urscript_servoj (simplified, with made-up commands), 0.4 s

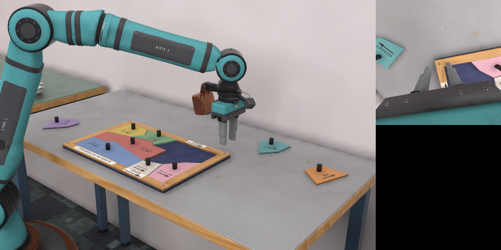R joints 61 16 90 0 74 -141, 420 -655 67, 0 1 -100, -98 18 0, 38. Camera -720 -1169 586, 81 46 -36, 50 -87 0
servoj([1.0684, 0.2749, 1.5713, 0.0004, 1.2979, -2.4596])
rq_move(168)

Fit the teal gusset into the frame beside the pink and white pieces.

servoj([0.9922, 0.4477, 1.3233, 0.0049, 1.3625, -2.3756])
